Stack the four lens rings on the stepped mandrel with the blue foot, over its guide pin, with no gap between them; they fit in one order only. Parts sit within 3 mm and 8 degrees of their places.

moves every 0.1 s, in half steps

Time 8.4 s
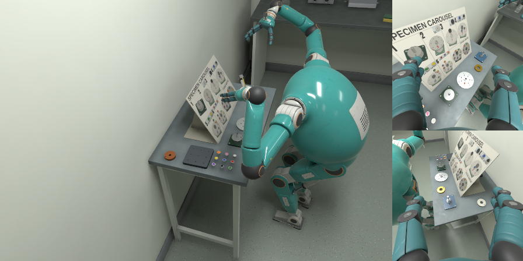C543 R567718660450551430417497556126t500425646i512574647m488574647e656732701 L527717536480553583595491529126t500575645i512426647m488426647e532753454

Rt500501500i500499500m500499500
R499504502501502498500t500509500i500491500m500491500
R496508509501506496500t500512500i500488500m500488500
R487520524505518485500t500511500i500489500m500489500
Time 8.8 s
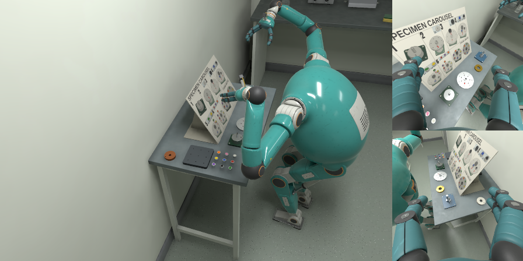C543 R566719662449553432419499559112t500435646i512564647m488564647e657731701 L527717536480553583595491529126t500575645i512426647m488426647e532753454

R477538540509536469500t500508499i500490499m500490499
R465548553511552460500t500507500i500489500m500489500
R459552561513564458500t500506500i500489500m500489500
R452548567512572462500t500506500i500495500m500495500
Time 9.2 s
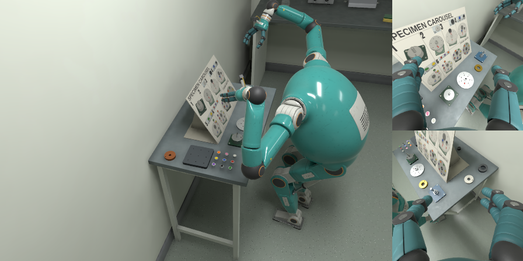C543 R558730674446574459452513587092t500443646i512552647m488552647e655725701 L527717536479553583595491529126t500575645i512426647m488426647e532753454

R446544568512578471500t500507500i500496500m500496500
R442540567511580479500t500508500i500497500m500497500
R439536564513582487500t500500501i500496500m500496500
R435532565512582497500t500511500i500487499m500487499
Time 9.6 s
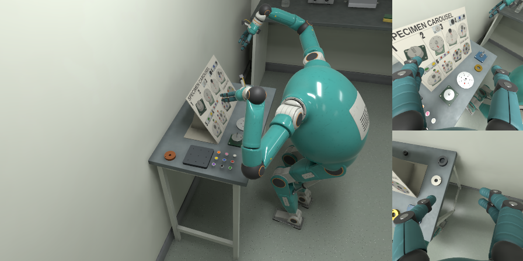C543 R546739690446584499511509599083t500448646i512548647m488548647e644726702 L527717536479553582595491529126t500575645i512426647m488426647e532753454

R433526563512582506500t500502500i500499500m500499500
R438520558511574510500t500510499i500493500m500493500
R445514546509562514500t500498499i500505500m500505500
R462510531507544513500
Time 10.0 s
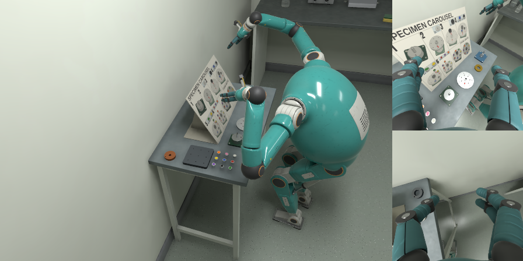C543 R533743702448579532557505582072t500455646i512544647m488544647e630729702 L526717536479553582595491529126t500575645i512426647m488426647e532753454

R479506517504524509500
R492502508
R496502501502502501500t500499500
hold
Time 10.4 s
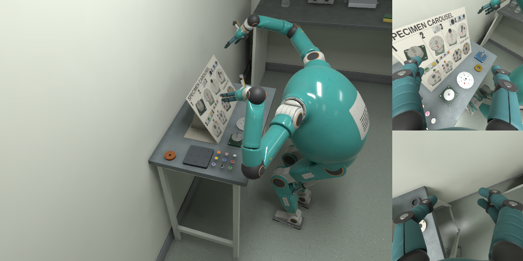C543 R531744704448577537563505577078t500452645i512547646m488547646e627730702 L527717536480553583595491529126t500575645i512426647m488426647e532753454

hold
hold
B498500506
B494500520
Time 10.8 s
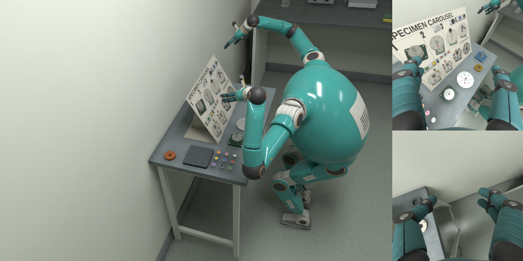C543 R530744702447577537562505578078t500452645i512547646m488547646e626730702 L527717534479553582595491531126t500575645i512426647m488426647e533753454

B488500538
B484500552
B481500559
B481500559
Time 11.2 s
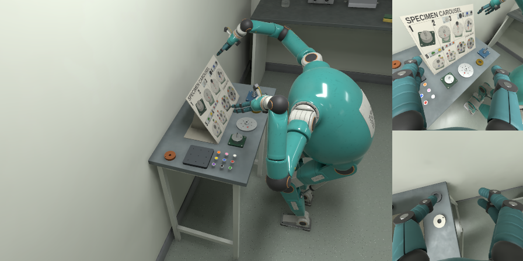C543 R515744681442577528549505587078t500452645i512547646m488547646e612730697 L539717515466553578589491545126t500575645i512426647m488426647e555753438

R500500502 B484500551
B489500537
R499502502 B495500519
hold
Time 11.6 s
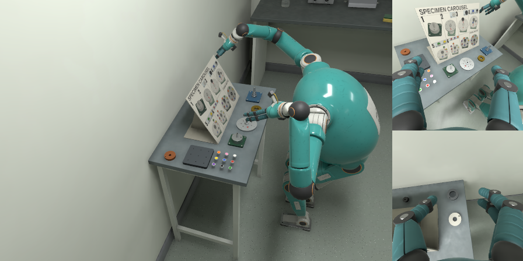C543 R508743667440577522540505591078t500452645i512547646m488547646e600730691 L547717504458552574584491553126t500575645i512426647m488426647e574753427

hold
hold
hold
R490502502496504501500
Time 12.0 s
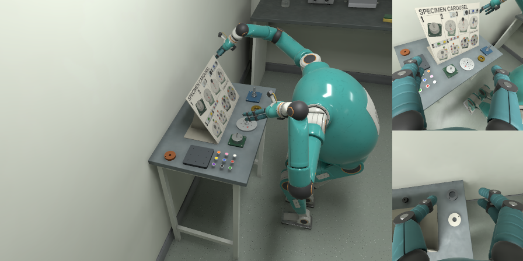C543 R507744668440577522541505591078t500452645i512547646m488547646e600730692 L547717505459553574584491553126t500575645i512426647m488426647e574753428

R475506508490512502500
R447508521477528507500
R432500532464546513500
R466464529453560517500
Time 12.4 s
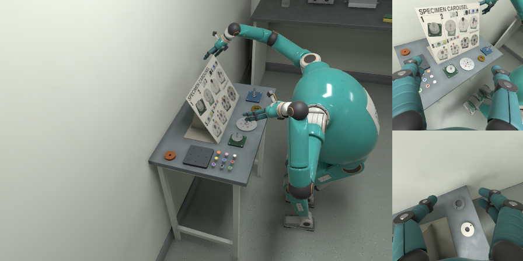C543 R496744673441578522562526574078t500452645i512547646m488547646e593732688 L547717505459553574584491553126t500575645i512426647m488426647e574753427

R513426511447568519500
R531426466446570515500
R521462425444570507500
R499530433443572493500e456496469
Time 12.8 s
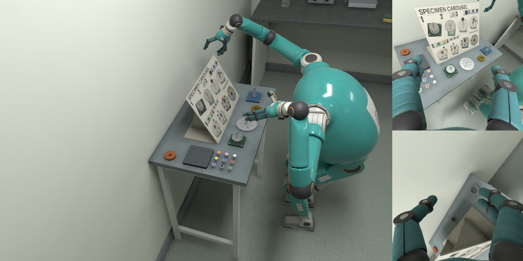C543 R501733664445581519584552517078t500452645i512547646m488547646e587728684 L547717505459553574584491553126t500575645i512426647m488426647e574753427

R480590466442576481500e458512471
R470616495444580472500e455528467
R467622510450582469500e453522464
R466618514457584467500
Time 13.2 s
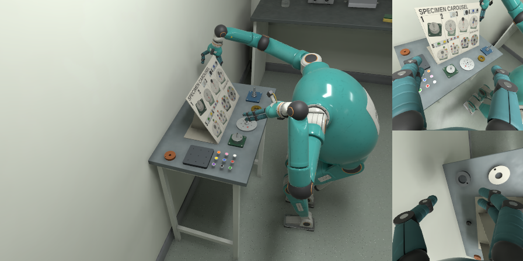C543 R495758663474596509581527448078t500452645i512547646m488547646e578732677 L547717505459553574584491553126t500575645i512426647m488426647e574753427

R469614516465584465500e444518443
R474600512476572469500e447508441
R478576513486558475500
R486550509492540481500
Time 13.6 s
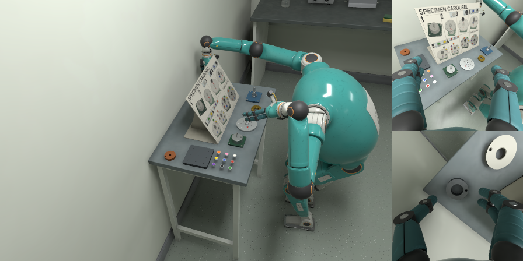C543 R491778665498600499547500412078t500452645i512547646m488547646e566735664 L547717505459553574584491553126t500575645i512426647m488426647e574753427

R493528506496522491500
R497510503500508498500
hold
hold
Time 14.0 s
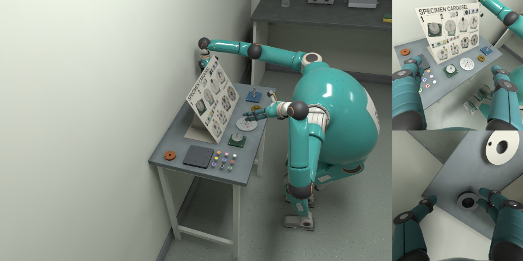C543 R490780666501600498542498409078t500452645i512547646m488547646e563735659 L547717505459553574584491553126t500575645i512426647m488426647e574753427

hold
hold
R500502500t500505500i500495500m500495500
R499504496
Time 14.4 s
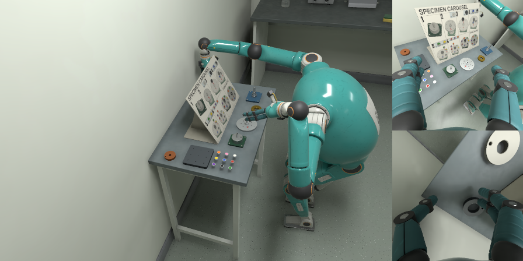C543 R490780665501600498542498409075t500454645i512545646m488545646e563735660 L547717505459553574584491553126t500575645i512426647m488426647e574753427

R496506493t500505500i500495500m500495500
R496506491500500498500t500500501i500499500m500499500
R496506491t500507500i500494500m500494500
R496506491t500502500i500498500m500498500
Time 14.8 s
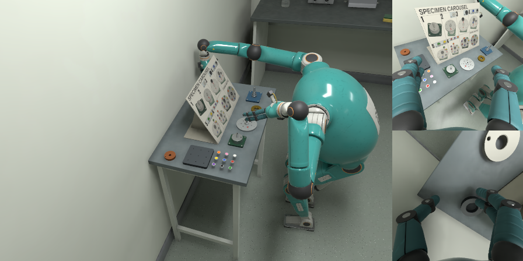C543 R489781663501600498542497409065t500458646i512541646m488541646e562735658 L547717505459553574584491553126t500575645i512426647m488426647e574753427

R496506491t500507499i500494500m500494500
R496508493t500499500i500501500m500501500
R496508493
R496508493
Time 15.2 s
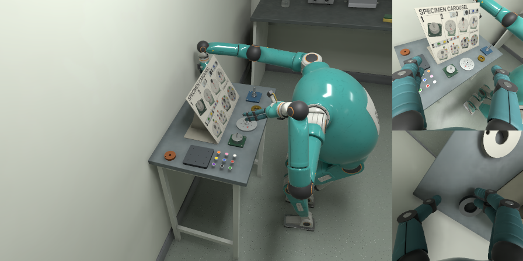C543 R489783662502600498542497409063t500459646i512540646m488540646e561736657 L547717505459553574584491553126t500575645i512426647m488426647e574753427

R497508495
R500510498
R500510500
R500510500
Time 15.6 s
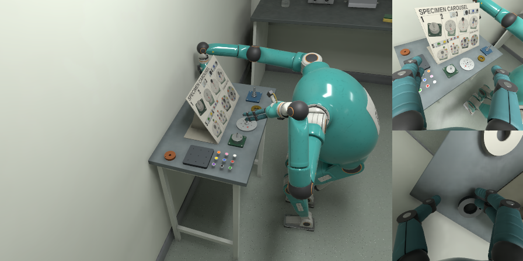C543 R488785661501600498542497409065t500459646i512540646m488541646e561737656 L547717505459553574584491553126t500575645i512426647m488426647e574753427

R500500500
hold
hold
hold
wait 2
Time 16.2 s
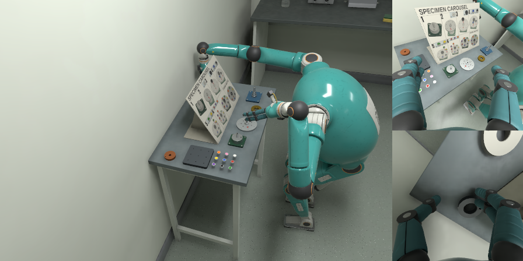C543 R488784661501600498542497409065t500459646i512540646m488541646e561737656 L547717505459553574584491553126t500575645i512426647m488426647e574753427

R498496500t500492500i500507500m500508501
R498490500m500509501
R497480495500502502500t500494500m500507500
R494476485500506502500m500502500
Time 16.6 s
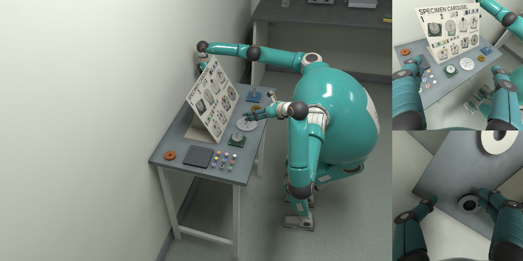C543 R488781660501600498541498409079t500452646i512547646m488548647e561735656 L547717505459553574584491553126t500575645i512426647m488426647e574753427

R488482474500522500500
R484494465500538500500m500499500
R484502465502546500500
R485504473502546500500
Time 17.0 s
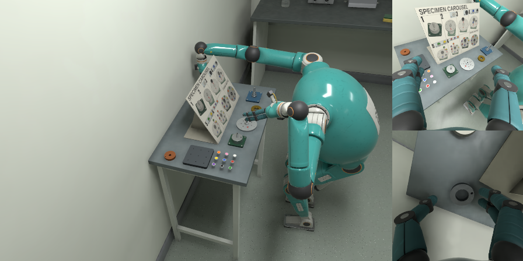C543 R484780654500600499514499401079t500452646i512547646m488548647e558734650 L547717505459553574584491553126t500575645i512426647m488426647e574753427

R492502481500532500500
R496500491500516500500
hold
hold
